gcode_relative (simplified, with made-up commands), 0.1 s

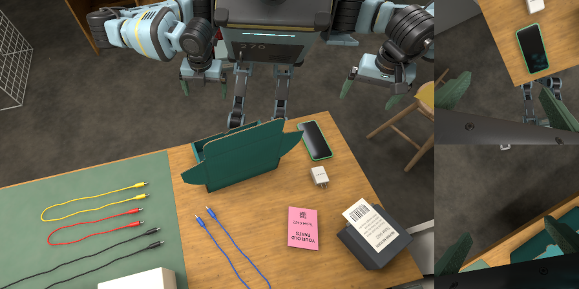R 394 -177 138, 0 0 -100, 0 100 0, 110. L 425 274 206, 0 0 -100, -22 -98 0, 105. Base. Camera 922 -9 763, -48 -14 -87, -17 98 -7

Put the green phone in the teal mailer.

T2 G91 G1 X2.9 Y-9.3 Z-13.7 A-0.1 B0.5 C4.0 S91.0
